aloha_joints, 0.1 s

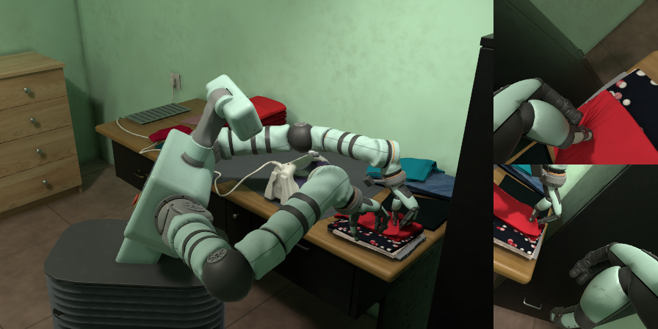R joints 100 98 -47 119 -109 72 -171, 588 -247 165, 16 7 -99, 89 41 17, 44, tips 13 11 104, 18 68 105, 3 68 105. L joints 123 28 -73 52 109 -81 40, 727 -44 61, -11 9 -99, -81 57 14, 0, tips 13 -31 105, 17 -42 105, 3 -40 106. Torso joints 38. Camera 331 -1213 788, -2 91 -42, 100 2 -1
[2.141, 0.493, -1.282, 0.909, 1.905, -1.416, 0.700, 0.00, 0.013, -0.031, 0.105, 0.017, -0.042, 0.105, 0.003, -0.040, 0.106, 1.744, 1.713, -0.812, 2.069, -1.900, 1.265, -2.993, 0.54, 0.013, 0.011, 0.104, 0.018, 0.068, 0.105, 0.003, 0.068, 0.105, 0.038]

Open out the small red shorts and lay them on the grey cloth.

[2.141, 0.493, -1.282, 0.909, 1.905, -1.416, 0.700, 0.00, 0.020, -0.074, 0.075, 0.014, -0.013, 0.087, 0.006, -0.023, 0.095, 1.744, 1.713, -0.812, 2.069, -1.900, 1.265, -2.992, 0.54, 0.013, 0.011, 0.104, 0.018, 0.068, 0.105, 0.003, 0.068, 0.105, 0.038]
